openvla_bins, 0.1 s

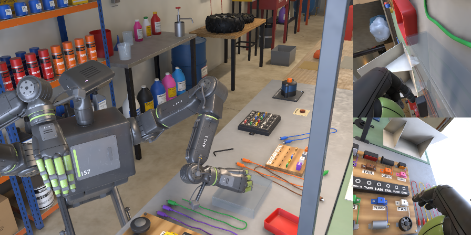R -276 143 867, 5 90 44, 46 37 -81, 96, tips 15 -12 123, 21 106 124, 4 106 125, -13 107 122, -28 104 102. L 236 229 1232, 53 7 85, -82 -20 53, 15, tips 15 -26 125, 15 -68 125, 6 -44 74, -10 -40 66, -21 -39 59. Base. Camera 1676, -5 -90 -44

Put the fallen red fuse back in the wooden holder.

128 128 128 128 128 128 255 128 128 128 128 128 128 128 128 128 128 128 128 128 128 128 128 128 128 128 127 127 15 128 128 128 128 128 128 128 128 128 128 128 128 128 128 128 128 128 128
